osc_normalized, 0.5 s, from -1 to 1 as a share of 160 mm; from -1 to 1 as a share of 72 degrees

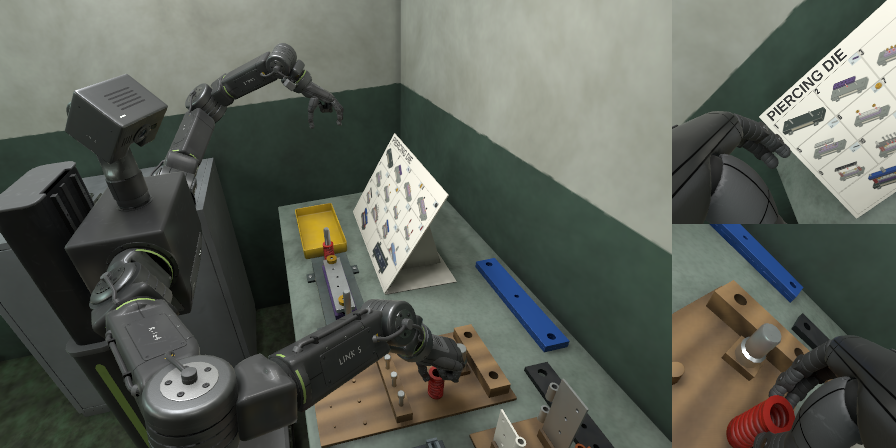R 567 -337 58, 0 0 -100, 100 0 0, 24, tips 13 19 105, 20 56 105, 5 56 106, -8 34 55, -18 33 50. L 500 328 335, 0 0 -100, -100 0 0, 65, tips 13 0 104, 20 -78 105, 5 -78 105, -8 -34 56, -18 -33 50. Base. Camera 357 -743 680, 11 83 -54, 98 -19 -9

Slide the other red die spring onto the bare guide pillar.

[0.000, 0.000, 0.000, 0.000, 0.000, 0.000, 0.81, 0.010, 0.076, -0.017, -0.003, -0.024, -0.005, 0.003, -0.039, -0.011, 0.000, 0.000, -0.021, 0.002, -0.001, -0.011, 0.000, 0.000, 0.000, 0.000, 0.000, 0.000, -0.62, 0.000, 0.000, 0.000, 0.000, 0.000, 0.000, 0.000, 0.000, 0.000, 0.000, 0.000, 0.000, 0.000, 0.000, 0.000, 0.000, 0.000, 0.000]
